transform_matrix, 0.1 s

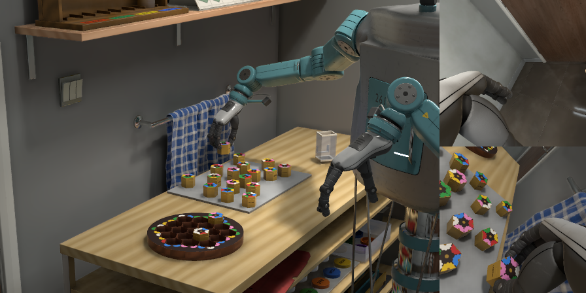R 188 -716 92, 1 -9 -100, 98 21 -1, 32, tips 15 23 124, 21 70 125, 4 70 125. L 413 216 258, 0 0 -100, -100 0 0, 96, tips 15 12 123, 21 -106 124, 4 -106 125. Base. Camera 1229 1255 767, -44 -85 -29, -89 46 0
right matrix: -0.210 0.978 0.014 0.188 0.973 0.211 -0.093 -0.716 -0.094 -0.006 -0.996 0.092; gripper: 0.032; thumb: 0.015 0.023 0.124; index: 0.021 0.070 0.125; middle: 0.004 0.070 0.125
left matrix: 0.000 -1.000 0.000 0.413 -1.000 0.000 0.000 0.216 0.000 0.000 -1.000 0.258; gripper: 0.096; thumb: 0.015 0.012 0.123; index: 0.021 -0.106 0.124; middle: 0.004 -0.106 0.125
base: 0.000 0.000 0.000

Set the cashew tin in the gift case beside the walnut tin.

right matrix: -0.221 0.975 0.016 0.209 0.971 0.221 -0.088 -0.680 -0.089 -0.004 -0.996 0.106; gripper: 0.017; thumb: 0.017 0.042 0.119; index: 0.020 0.058 0.122; middle: 0.004 0.063 0.123
base: 0.000 0.000 0.001
